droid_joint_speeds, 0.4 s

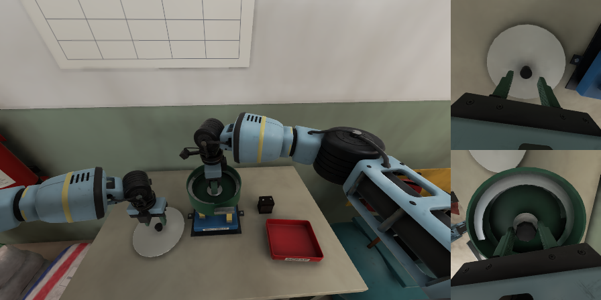R joints 101 7 -93 79 -90 87 158, 475 21 203, 1 -1 -100, 100 8 1, 47. L joints 91 48 -104 106 -104 72 -119, 421 246 64, 0 1 -100, 0 -100 -1, 51. Torso joints 504. Base. Camera 119 -4 623, 80 -4 -60, -4 -100 0

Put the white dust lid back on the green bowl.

[-0.01, -0.01, 0.00, -0.02, 0.00, 0.01, -1.76, 0.57, -0.11, -0.08, -0.10, -0.14, -0.09, -0.16, -0.01, 0.54, 0.002, 0.000, 0.000, 0.000]
